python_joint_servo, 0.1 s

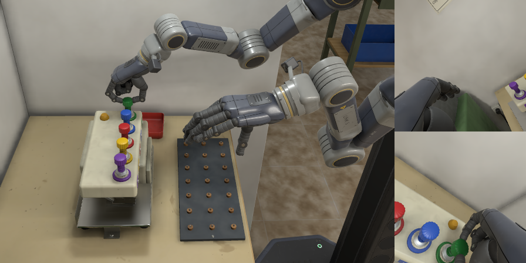R joints 19 47 -43 76 11 -80 34, 635 -168 987, 0 0 -100, 98 -18 0, 11, tips 14 29 106, 19 64 108, 7 44 63, -10 42 56, -22 42 51. L joints -55 29 60 136 -9 -84 -22, 467 191 1138, 47 0 -88, -88 -1 -47, 96, tips 15 12 123, 21 -106 124, 4 -106 125, -13 -107 122, -28 -104 102. Torso joints 667. Base. Camera 610 819 1661, -13 -78 -62, -99 14 4
right.servo_j([0.333, 0.823, -0.749, 1.321, 0.193, -1.389, 0.591])
right.gripper.move(0.011)
right.move_thumb(0.014, 0.029, 0.106)
right.move_index(0.019, 0.064, 0.108)
right.move_middle(0.007, 0.044, 0.063)
right.move_ring(-0.010, 0.042, 0.056)
right.move_little(-0.022, 0.042, 0.051)
left.servo_j([-0.967, 0.498, 1.048, 2.374, -0.161, -1.473, -0.381])
left.gripper.move(0.096)
left.move_thumb(0.015, 0.012, 0.123)
left.move_index(0.021, -0.106, 0.124)
left.move_middle(0.004, -0.106, 0.125)
left.move_ring(-0.013, -0.107, 0.122)
left.move_little(-0.028, -0.104, 0.102)
torso.move(0.667)
base.move(0.000, 0.000, 0.000)

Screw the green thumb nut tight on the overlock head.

right.servo_j([0.330, 0.825, -0.749, 1.316, 0.189, -1.391, 0.599])
right.move_thumb(0.014, 0.027, 0.106)
right.move_index(0.019, 0.065, 0.108)
right.move_ring(-0.011, 0.042, 0.057)
right.move_little(-0.021, 0.041, 0.051)
left.servo_j([-0.966, 0.499, 1.048, 2.373, -0.162, -1.473, -0.382])
